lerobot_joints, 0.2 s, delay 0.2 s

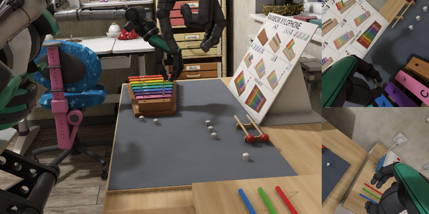R joints 126 71 -64 118 86 -97 46, 505 -261 298, 0 0 -100, 100 0 0, 36, tips 15 21 124, 24 73 125, 6 72 125, -10 40 66, -21 39 60. L joints 82 100 -59 120 96 -52 -1, 502 366 100, 0 0 -100, -93 37 0, 6, tips 15 -38 124, 24 -59 125, 6 -58 125, -10 -42 56, -22 -41 51. Torso joints 87. Camera 434 -939 403, 3 96 -29, 100 -4 -5
{"right_j1.pos": 125.8, "right_j2.pos": 70.7, "right_j3.pos": -64.5, "right_j4.pos": 118.0, "right_j5.pos": 85.8, "right_j6.pos": -97.4, "right_j7.pos": 45.5, "right_grip.pos": 38, "right_thumb_x.pos": 15.2, "right_thumb_y.pos": 21.2, "right_thumb_z.pos": 124.1, "right_index_x.pos": 23.7, "right_index_y.pos": 72.6, "right_index_z.pos": 125.1, "right_middle_x.pos": 6.0, "right_middle_y.pos": 72.1, "right_middle_z.pos": 124.9, "right_ring_x.pos": -9.9, "right_ring_y.pos": 39.9, "right_ring_z.pos": 66.4, "right_little_x.pos": -21.4, "right_little_y.pos": 39.5, "right_little_z.pos": 59.6, "left_j1.pos": 82.1, "left_j2.pos": 100.2, "left_j3.pos": -59.2, "left_j4.pos": 120.5, "left_j5.pos": 95.9, "left_j6.pos": -52.3, "left_j7.pos": -0.5, "left_grip.pos": 6, "left_thumb_x.pos": 15.4, "left_thumb_y.pos": -37.7, "left_thumb_z.pos": 123.8, "left_index_x.pos": 23.8, "left_index_y.pos": -58.7, "left_index_z.pos": 125.5, "left_middle_x.pos": 5.7, "left_middle_y.pos": -57.6, "left_middle_z.pos": 124.8, "left_ring_x.pos": -10.4, "left_ring_y.pos": -42.2, "left_ring_z.pos": 56.1, "left_little_x.pos": -21.8, "left_little_y.pos": -41.5, "left_little_z.pos": 51.0, "t1.pos": 86.7}

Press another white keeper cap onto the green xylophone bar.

{"right_j1.pos": 125.8, "right_j2.pos": 70.6, "right_j3.pos": -64.5, "right_j4.pos": 118.0, "right_j5.pos": 85.8, "right_j6.pos": -97.4, "right_j7.pos": 45.5, "right_grip.pos": 38, "right_thumb_x.pos": 15.2, "right_thumb_y.pos": 21.7, "right_thumb_z.pos": 124.3, "right_index_x.pos": 23.6, "right_index_y.pos": 71.9, "right_index_z.pos": 125.2, "right_middle_x.pos": 6.0, "right_middle_y.pos": 71.8, "right_middle_z.pos": 125.1, "right_ring_x.pos": -10.0, "right_ring_y.pos": 40.0, "right_ring_z.pos": 66.0, "right_little_x.pos": -21.0, "right_little_y.pos": 39.7, "right_little_z.pos": 59.7, "left_j1.pos": 80.9, "left_j2.pos": 109.0, "left_j3.pos": -62.7, "left_j4.pos": 115.6, "left_j5.pos": 92.2, "left_j6.pos": -48.1, "left_j7.pos": 9.1, "left_grip.pos": 0, "left_thumb_x.pos": 16.5, "left_thumb_y.pos": -47.4, "left_thumb_z.pos": 120.7, "left_index_x.pos": 22.7, "left_index_y.pos": -52.9, "left_index_z.pos": 123.7, "left_middle_x.pos": 6.3, "left_middle_y.pos": -53.6, "left_middle_z.pos": 123.1, "left_ring_x.pos": -10.6, "left_ring_y.pos": -42.4, "left_ring_z.pos": 56.0, "left_little_x.pos": -21.3, "left_little_y.pos": -41.5, "left_little_z.pos": 50.8, "t1.pos": 86.9}
